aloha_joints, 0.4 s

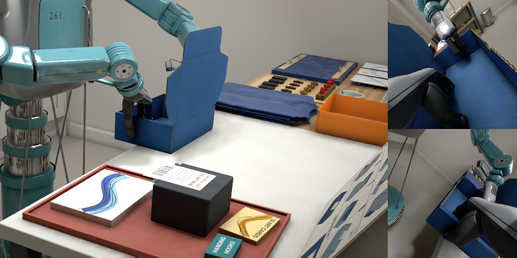R joints 50 37 -57 97 78 -66 -43, 445 -112 831, 0 -1 -100, 6 100 -1, 18, tips 16 32 123, 22 64 124, 4 65 124. L joints 66 26 -78 81 76 -47 -23, 514 37 817, 1 -1 -100, -33 94 -1, 66, tips 14 -4 124, 21 -86 125, 4 -84 125. Torso joints 302. Base. Camera 1071 -1217 1281, -37 87 -32, 90 42 9
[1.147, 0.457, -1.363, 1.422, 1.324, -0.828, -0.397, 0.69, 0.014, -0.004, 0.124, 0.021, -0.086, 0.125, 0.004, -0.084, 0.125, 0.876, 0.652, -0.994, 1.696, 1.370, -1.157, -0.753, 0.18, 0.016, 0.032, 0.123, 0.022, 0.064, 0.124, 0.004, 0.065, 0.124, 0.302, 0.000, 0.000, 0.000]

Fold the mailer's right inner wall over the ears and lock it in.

[1.133, 0.450, -1.372, 1.400, 1.328, -0.822, -0.415, 0.67, 0.015, -0.007, 0.124, 0.021, -0.087, 0.125, 0.004, -0.086, 0.125, 0.880, 0.647, -0.995, 1.689, 1.371, -1.159, -0.754, 0.00, 0.018, 0.058, 0.112, 0.021, 0.046, 0.118, 0.004, 0.057, 0.121, 0.301, 0.000, 0.000, 0.000]
